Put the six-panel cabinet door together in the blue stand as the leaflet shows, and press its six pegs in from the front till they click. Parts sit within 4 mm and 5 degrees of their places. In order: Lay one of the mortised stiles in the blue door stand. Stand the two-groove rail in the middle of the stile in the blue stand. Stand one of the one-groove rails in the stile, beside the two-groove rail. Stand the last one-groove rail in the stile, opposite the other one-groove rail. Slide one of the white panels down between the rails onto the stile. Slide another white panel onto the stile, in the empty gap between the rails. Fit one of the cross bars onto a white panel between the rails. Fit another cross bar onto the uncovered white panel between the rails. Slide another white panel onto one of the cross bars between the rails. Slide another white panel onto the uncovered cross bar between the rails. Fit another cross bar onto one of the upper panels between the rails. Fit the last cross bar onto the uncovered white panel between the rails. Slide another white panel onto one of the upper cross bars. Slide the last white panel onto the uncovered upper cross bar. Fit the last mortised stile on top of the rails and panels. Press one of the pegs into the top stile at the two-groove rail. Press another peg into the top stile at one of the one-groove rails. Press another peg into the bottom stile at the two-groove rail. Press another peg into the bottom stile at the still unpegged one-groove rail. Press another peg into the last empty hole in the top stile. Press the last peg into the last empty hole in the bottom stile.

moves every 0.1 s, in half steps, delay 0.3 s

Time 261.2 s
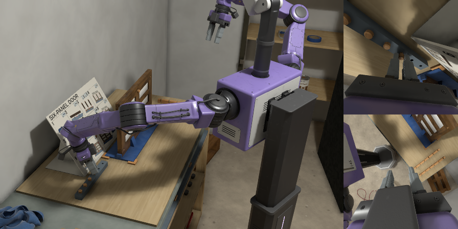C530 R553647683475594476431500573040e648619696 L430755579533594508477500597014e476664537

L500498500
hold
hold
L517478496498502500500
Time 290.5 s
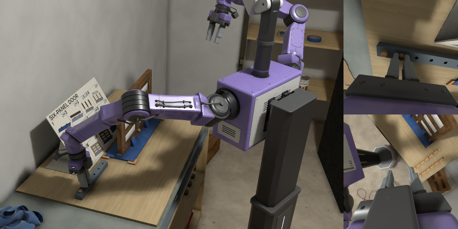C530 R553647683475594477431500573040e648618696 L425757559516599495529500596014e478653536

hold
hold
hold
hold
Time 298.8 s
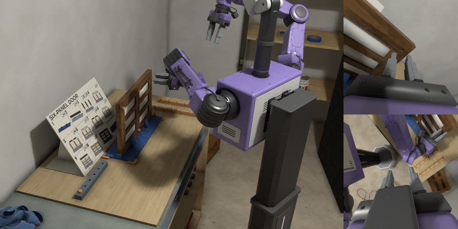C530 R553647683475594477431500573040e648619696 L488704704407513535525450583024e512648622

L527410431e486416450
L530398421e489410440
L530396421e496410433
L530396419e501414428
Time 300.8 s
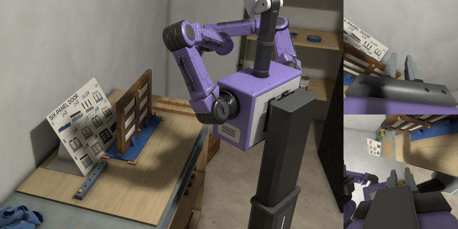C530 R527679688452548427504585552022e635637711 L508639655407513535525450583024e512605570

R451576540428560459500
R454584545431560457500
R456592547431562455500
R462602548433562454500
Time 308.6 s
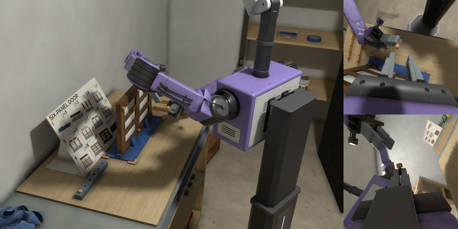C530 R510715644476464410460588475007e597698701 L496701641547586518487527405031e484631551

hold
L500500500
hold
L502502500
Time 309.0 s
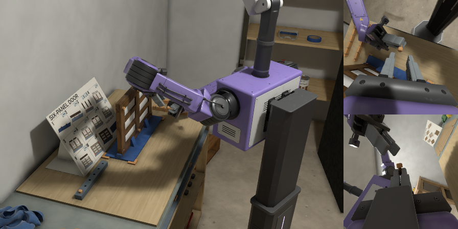C530 R510715644476464410460588475007e597698701 L498706643549584522495527404031e482632552

L507510505498500502500
L515520510498500504500
L519526510
L517526508
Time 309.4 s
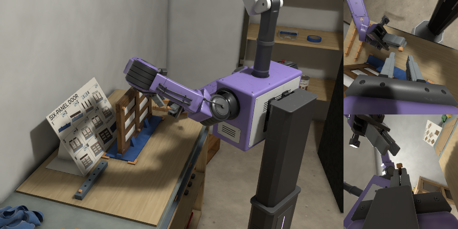C530 R510715644476464410460588475007e597698701 L498706643549584522495528404031e482633552

L513524506
L512522503
L510518503
L510514503
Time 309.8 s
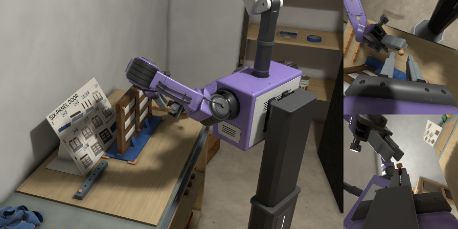C530 R510715644476464410460588475007e597698701 L501711645548585521495527404031e482632555

hold
hold
L500500500
L500500500500498500470
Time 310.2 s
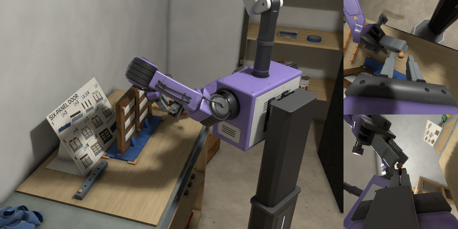C530 R510715644476464410460588475007e597698701 L503714645548585521495527404031e482633557

hold
hold
hold
hold
hold
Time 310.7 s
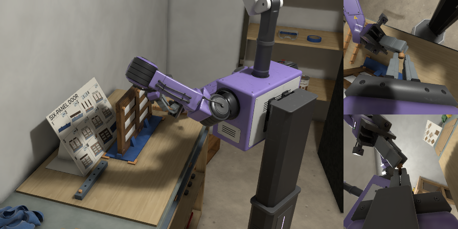C530 R510715644476464410460588475007e597698701 L503714646547585521495527404014e482633557

R500500500500500500517
hold
hold
hold
R503504508
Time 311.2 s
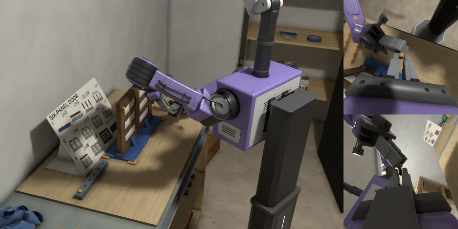C530 R510715644476464410460588475023e597698701 L503714646547585521496527404014e482633557

R507510523
R511516542
R515522556
R515522558
R514520550
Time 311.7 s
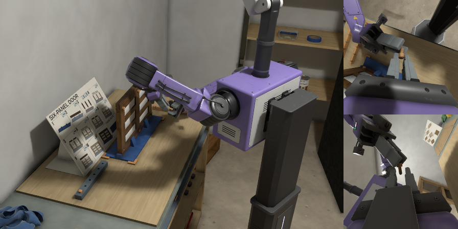C530 R510716646476464410460588475024e598698701 L503714646547585522496527404014e482633557

R508514533
hold
hold
hold
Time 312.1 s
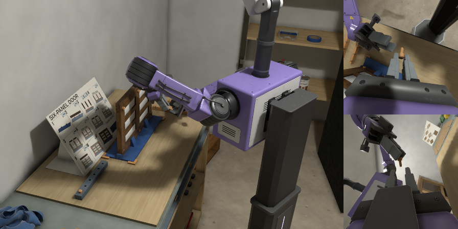C530 R513720656476464410460588475024e599699701 L503714646547585521496527404014e482633557

L500500514501514508500
L501502528504530519500
L492512531506554531500e505496561
R502500502 L483520524509570539500
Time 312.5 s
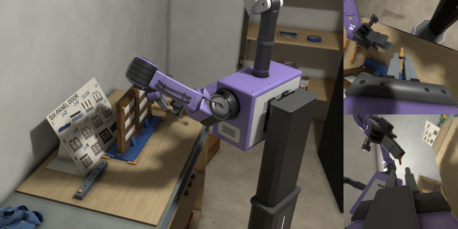C530 R513721658476464410460588475024e599700701 L503714646547585522496527404014e482633557

L474524517507582543500
L472520517507586545500
L472516519503588543500e515496558
L473512521501590542500e516500554
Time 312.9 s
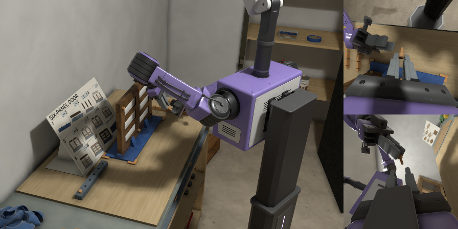C530 R513721658476464410460588475024e599700701 L502716650538592512464526410014e483632566

L473508525497590540500e516502554
L472506529493590539500e520500555
L474502535489590539500e521502557
L477498540487590539500e524502555
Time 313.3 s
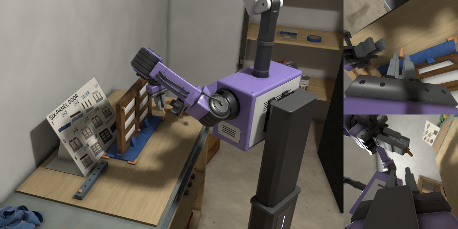C530 R513721657476464410460588475024e599700701 L497719653515599499417512445014e485631577

L483492544485590539500e525504555
L486488549481590538500
L492486553477590538500
L495482558475588537500
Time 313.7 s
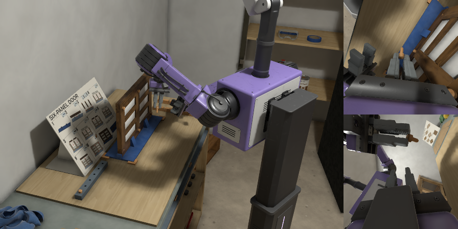C530 R513721658476464410460588475024e599700701 L492720659488599492401488500014e489632587

L502478565473586539500e534508552
L508474569473586541500e534512550
L515470574469584543500e540512551
L523466579467582542500e546512552
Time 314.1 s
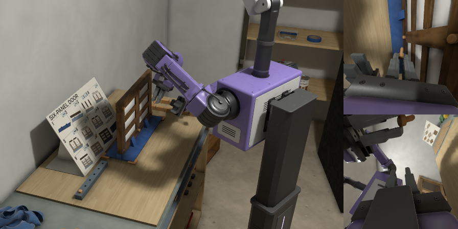C530 R513721658476464410460588475024e599700701 L490718669461592494422471555014e494632598

L528462584464578546500e552512553
L532458588464576548500e551514548
L524458586464572548500e545516542
L509460578466562544500e532516532
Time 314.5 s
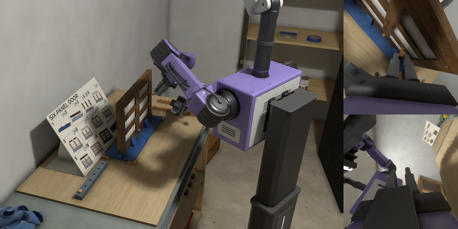C530 R513721657476464410460588475024e599700701 L492712682438579504470472591014e502634607

L483472556478542532500e512516518
L464486534490522519500e494514503
L466498514
L479500506500502502500
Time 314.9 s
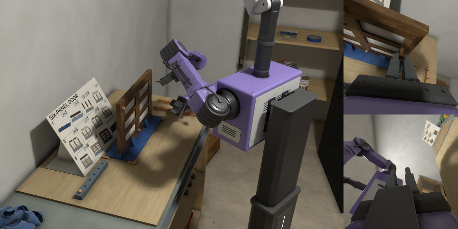C530 R513721658476464410460588475024e599700701 L496705698423561519519494598014e510637616

hold
hold
hold
L492500499
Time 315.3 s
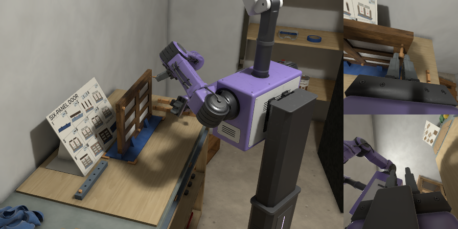C530 R513721657476464410460588475024e599700701 L491703702420555524529500596014e509640616

L484498502
L479498504
L483498504
L485500504
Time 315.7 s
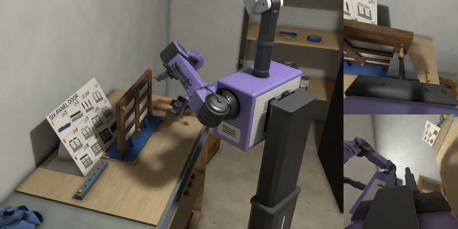C530 R513721658476464410460588475024e599700701 L491703702420556524529500596014e509640616

L487500505
L487500505
L488500503
L488500503
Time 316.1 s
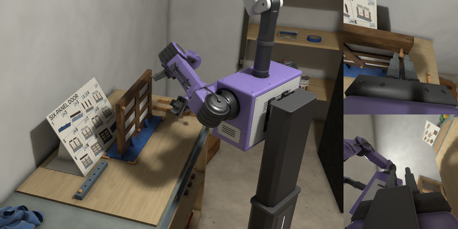C530 R513721658476464410460588475024e599700701 L487703703420556524529500596014e508640616

L487500505500500498500
L485498504500500496500
L481498506498500496500
L479500506498500496500
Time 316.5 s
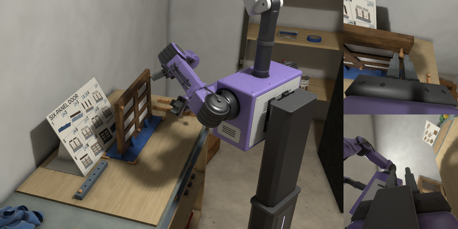C530 R513721658476464410460588475024e599700701 L485703704420556524529500596014e507641616

L479500506498500496500
L485502504
L490500503
L498502500502500502500
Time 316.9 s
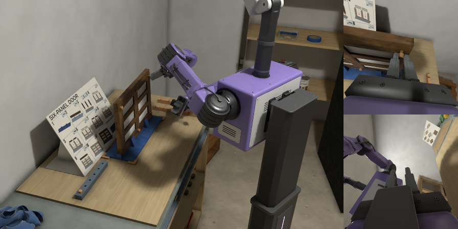C530 R513721657476464410460588475024e599700701 L483703704422558523529500596014e506641615

L506502497501500506500
L513504495501500506500
L517502494501500506500
L515502496e502502502
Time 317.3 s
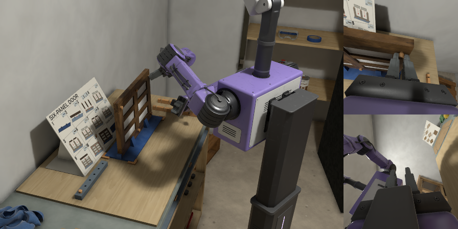C530 R513721657476464410460588475024e599700701 L482703705423559523529500596014e506642615

hold
hold
hold
hold
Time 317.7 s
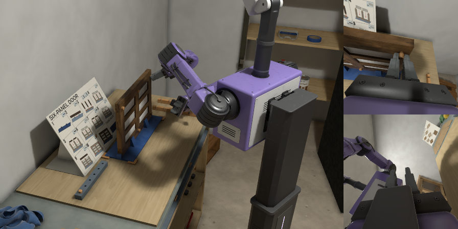C530 R513721658476464410460588475024e599700701 L485703704420556524529500596014e507640616

hold
hold
L500500500500500500511
hold
hold
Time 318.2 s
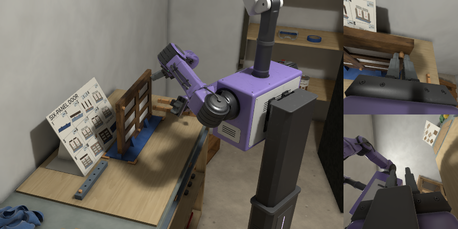C530 R513721658476464410460588475024e599700701 L485703704420556524529500596014e507641616

hold
L502500498
L515504496
L523506491
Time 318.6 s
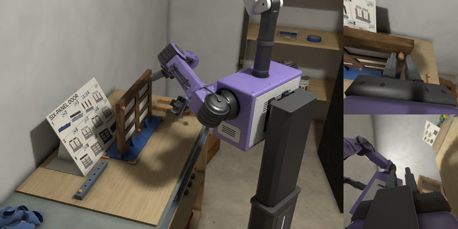C530 R513721658476464410460588475024e599700701 L485703704420556524529500596025e507641616

L523506493
hold
hold
hold
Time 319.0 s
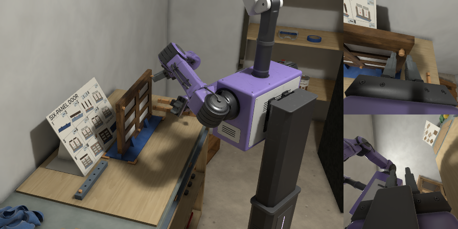C530 R513721658476464410460588475024e599700701 L488704703420555524529500596025e508641616

L500502500500500500476
hold
hold
hold
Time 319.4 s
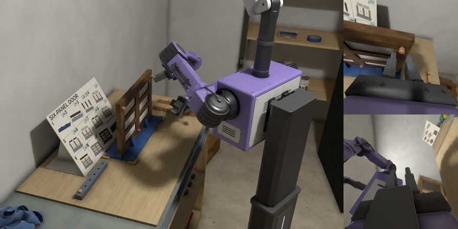C530 R513721658476464410460588475024e599700701 L488704703420556524529500596025e508640616

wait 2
L498500500
L494500501
L488500503
L483500504
L481500506
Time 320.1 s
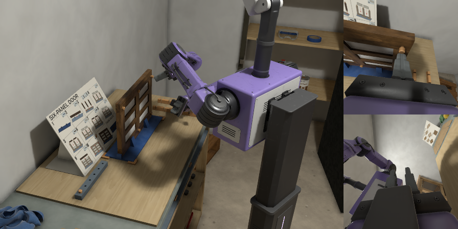C530 R513721658476464410460588475024e599700701 L488704703420555524529500596000e508640616

L481498506
L481498506
L481498506
L475500505
